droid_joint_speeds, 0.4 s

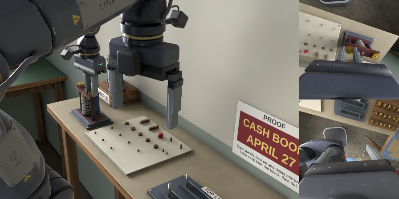R joints -5 -24 1 103 -20 102 3, 232 -305 300, 0 0 -100, 0 -100 0, 110. L joints 7 40 29 77 -38 77 -158, 542 165 112, 0 0 -100, 13 99 0, 23. Torso joints 489. Camera -198 -657 567, 72 56 -41, 62 -79 0

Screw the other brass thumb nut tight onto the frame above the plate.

[0.00, 0.00, 0.00, 0.00, 0.00, 0.00, 0.00, 0.00, 0.00, 0.00, 0.00, -0.01, 0.00, 0.00, -0.01, 0.69, 0.000]
